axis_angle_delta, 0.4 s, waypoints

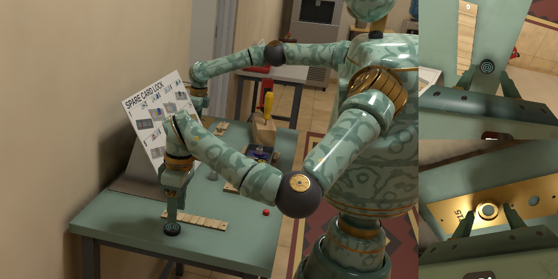R 631 -312 20, 2 -1 -100, 1 -100 1, 66. L 472 392 61, 0 0 -100, -1 100 0, 55. Base. Camera 208 1251 613, 21 -90 -37, -96 -26 8

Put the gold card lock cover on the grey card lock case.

right position: 0.0 0.1 -0.2
left position: 0.3 0.3 -0.1; rotation: 0.01 -1.00 -0.06 0.5
base: 0.0 0.0 0.0
